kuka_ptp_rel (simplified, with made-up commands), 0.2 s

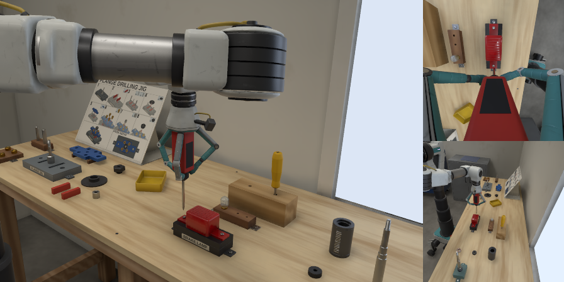R joints 90 42 -101 127 82 -81 -77, 457 -96 143, 0 0 -100, -96 29 0, 26, tips 0 -18 166, 18 10 166, -17 10 166. Torso joints 473. Base. Camera -68 -851 567, 60 74 -32, 78 -62 2

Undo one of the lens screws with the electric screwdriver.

GRIP(11.9)
